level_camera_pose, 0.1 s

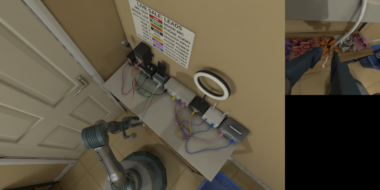R -199 1309 285, 71 67 23, 32 -1 -95, 28. Base. Camera 2046, -13 92 37, 99 14 0
R450827321571567523532499405028 B500500500

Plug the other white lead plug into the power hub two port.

R454827322571567524533499406000
